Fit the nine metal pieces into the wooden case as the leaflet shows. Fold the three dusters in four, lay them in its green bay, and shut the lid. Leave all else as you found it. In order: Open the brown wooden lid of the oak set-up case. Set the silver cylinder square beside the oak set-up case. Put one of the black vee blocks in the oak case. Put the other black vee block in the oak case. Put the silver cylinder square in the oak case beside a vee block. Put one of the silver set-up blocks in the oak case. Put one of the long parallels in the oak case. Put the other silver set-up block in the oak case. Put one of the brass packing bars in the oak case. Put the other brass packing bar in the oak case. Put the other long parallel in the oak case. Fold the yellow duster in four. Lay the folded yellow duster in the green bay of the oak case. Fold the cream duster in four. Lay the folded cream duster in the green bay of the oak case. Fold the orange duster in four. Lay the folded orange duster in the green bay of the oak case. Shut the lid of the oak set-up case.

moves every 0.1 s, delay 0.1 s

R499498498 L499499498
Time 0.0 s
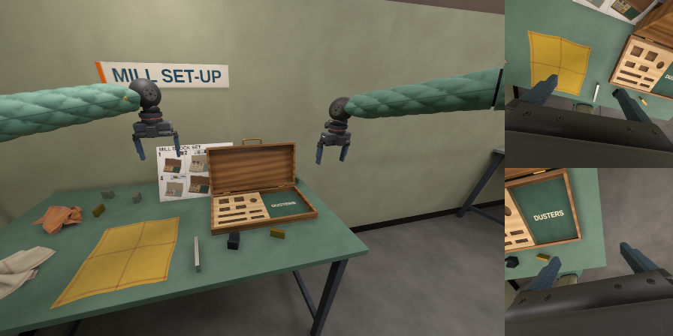C525 R585574421500600500596500527110e654495316 L416560398500600500596500527110e340524297 E485525

E510502
E535506
E568512
E599518
E615521
E612521
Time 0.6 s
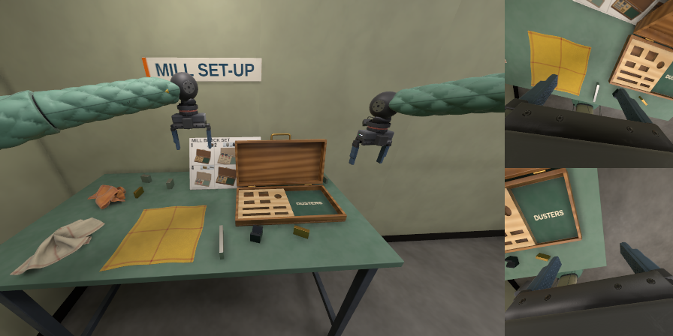C528 R623573399500600500600500506110e669494282 L453559412500600500600500506110e358523330 E497527

E589516
R499498499 E555510
hold
hold
hold
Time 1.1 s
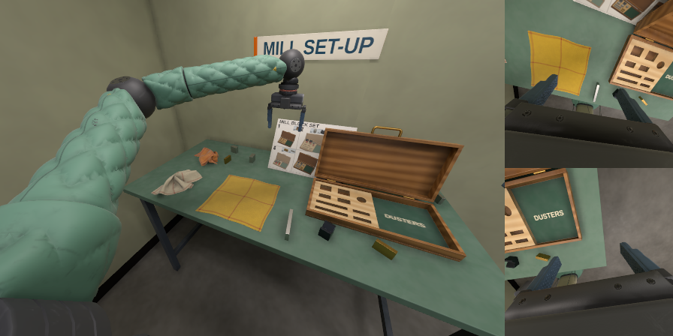C532 R683572332500600500593500464110e676492207 L534557416500600500593500464110e413522381 E521532

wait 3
L499498499
R499494499e500496511 L499495499e507499502
R499489499e500490511 L499489499e507494502
R498483499e500484511 L498483499e506488502
R498478499e500480511 L498479499e507484502
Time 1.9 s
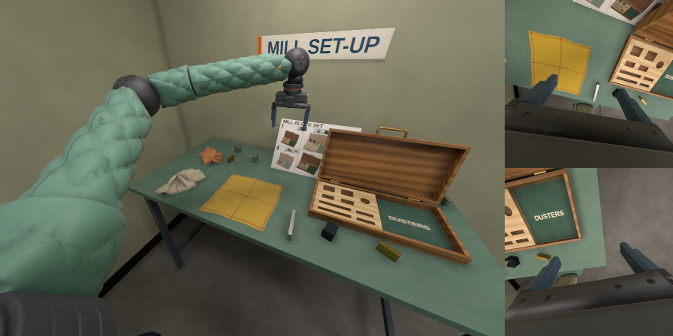C532 R684571331500600500593500463110e675492205 L536557415500600500593500463110e415521381 E522532

R498473499e500477510 L498474499e507480502
R498470499e499476510 L498471499e508478502
R499473499e500477511 L498473500e508480502
R499476499e500478511 L499477500e507482503
R499477499e500477511 L499478500e507481503
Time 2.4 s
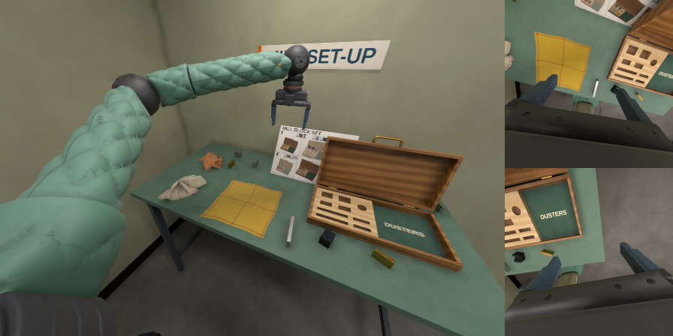C532 R684570331500600500593500463110e675492205 L536555415500600500593500463110e415521381 E522532

R498476499e500477511 L499477499e507480502
R498476499e500478511 L498476499e507481502
R498476499e500478511 L498476499e507481502
R498477499e500478511 L498477499e507482502
R498478499e500478512 L498479499e507483503
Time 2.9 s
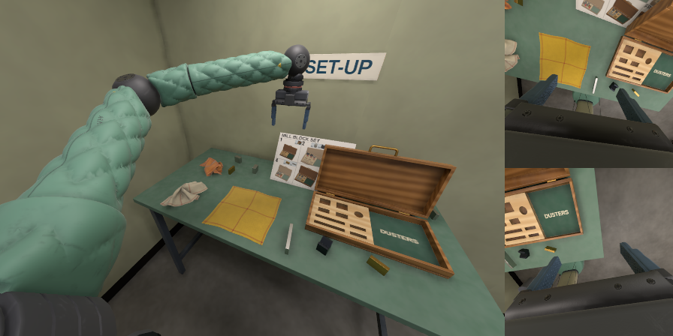C532 R684570330500600500593500463110e675492204 L536555415500600500593500463110e415521381 E522532

R499477499e500478512 L498478499e507482503
R499477499e500478511 L498478499e507482503
R498477499e500478511 L498477499e507481502
R498476499e500478511 L498477499e508481502
R498476499e500477512 L498476499e508481502
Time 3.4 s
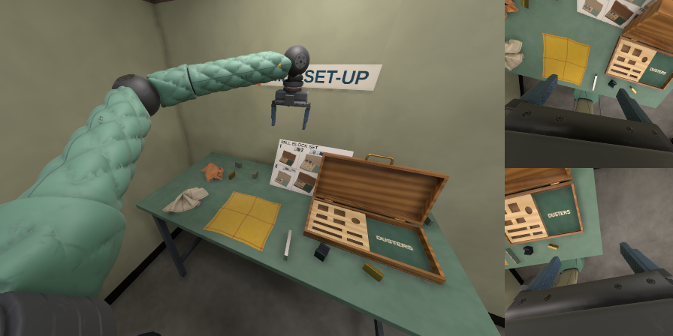C532 R684570330500600500593500463110e675492204 L535556415500600500593500463110e414521381 E522532

R499476499e500477512 L499477499e508481503
R498477498e500477512 L499478499e508482503
R498478499e500478512 L498479499e507482503
R498481499e501479513 L498482499e507483503
R499487499e501485513 L498488499e507488503
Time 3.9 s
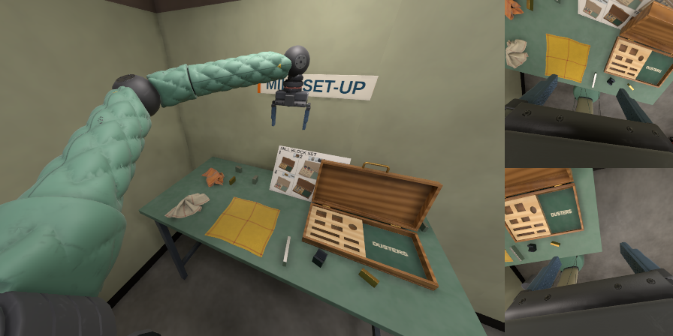C532 R684570330500600500593500463110e675492204 L536556415500600500593500463110e414521381 E522532

L498494499
hold
hold
hold
hold
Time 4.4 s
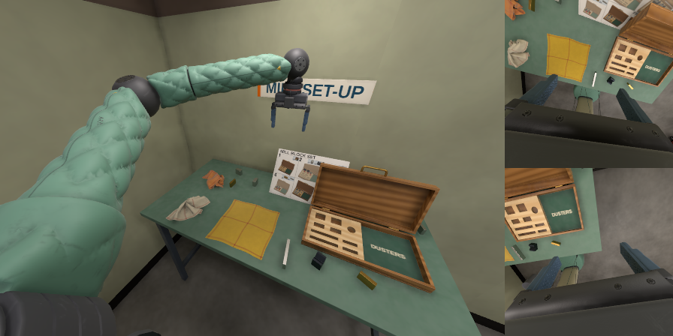C532 R684572330500600500593500463110e675492204 L535557415500600500593500463110e414521381 E522532

hold
R498497498
R499497498
R501496497501500500500
R504496496502500500500
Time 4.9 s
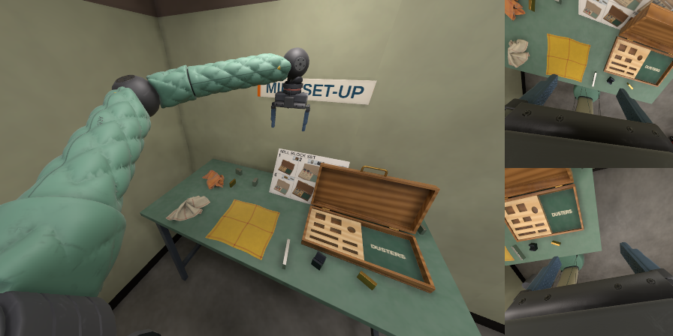C532 R684571330500600500593500463110e675492204 L535557415500600500593500463110e414521381 E522532

R506495495502500500500 L499498499
R508495494502500500500
R509494494503500500500e501501502
R511493492504501500500
R512493491504501500500
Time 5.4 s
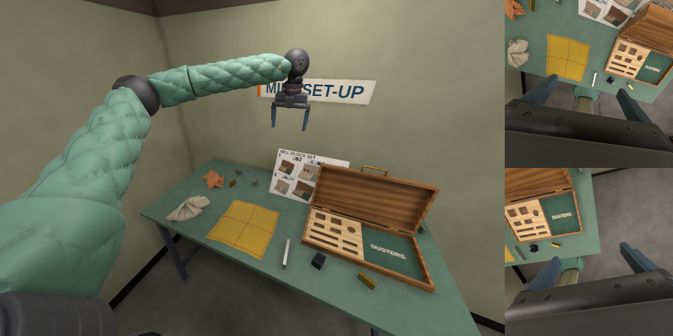C532 R689570328499600505593502463110e676495200 L535557415500600500593500463110e414521381 E522532

R514493490504500500500
R515493490504500500500e503507495
R516493489505500501500e503508494
R517494488505500501500e503509492
R519494487506500500500e504512490
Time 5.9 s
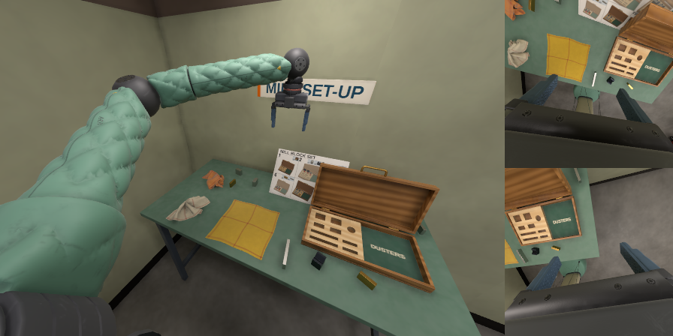C532 R697567323498599513593507463110e678500191 L535557415500600500593500463110e414521381 E522532

R519495487506500500500e505514490
R520495486507500501500e505517488
R520497486507500501500e505518489
R521498486508499500500e504518488
R520499486508499500500
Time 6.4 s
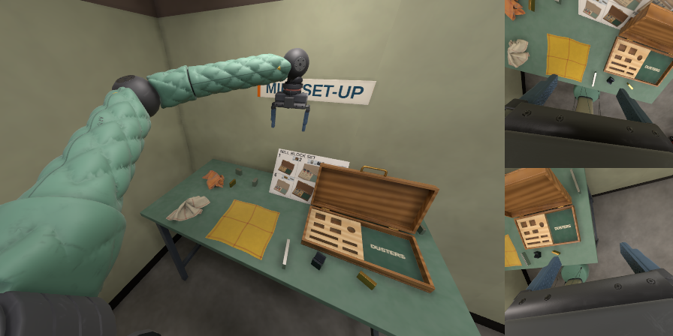C532 R708566317497597524592512464110e680511180 L535557415500600500593500463110e414522381 E522532

R519500486508499501500
R520502487508499501500e505524491
R519504489508499500500e504522493
R518505490509499500500e504525493
R516507490509498500500e504530493
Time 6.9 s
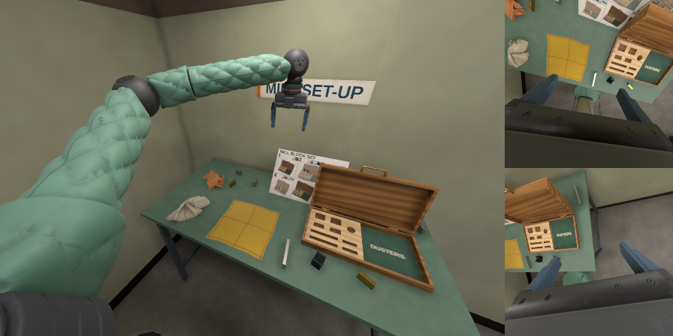C532 R719569312495592538593518468110e682527170 L535557415500600500593500463110e414521382 E522532

R515508490509498501500e504531495
R513511493509497501500e505546497
R511511498509497500500e505545503
R509514501510496500500
R507514504510496500500e501518502
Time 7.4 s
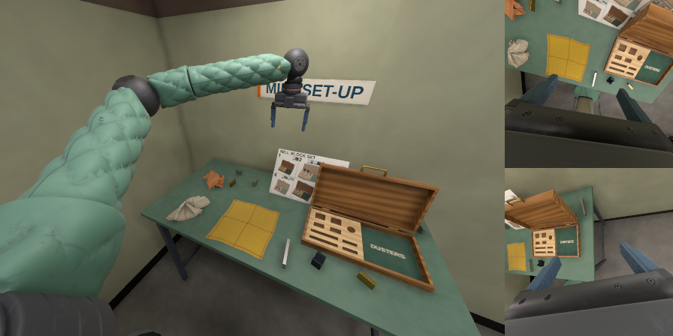C532 R727574311492584553594524477110e685555167 L535557415500600500593500463110e414521382 E522532

R505513508510496499500e501524507
R504513510509496499500e501522509
R503514512509496498500e502518512
R505513514509496498500e502520514
R506511518509496497500e503526521
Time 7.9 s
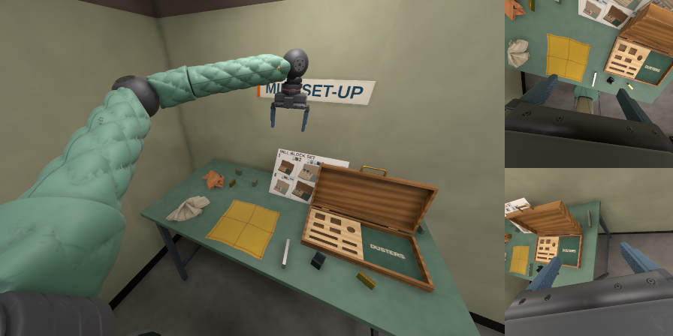C532 R732582318488575566596526488110e685570170 L535557415500600500593500463110e413522382 E522532

R507509521508496497500e503535529
R508508524508496496500e503542536
R509507525507496496500
R509505525506496495500
R510505525505496494500
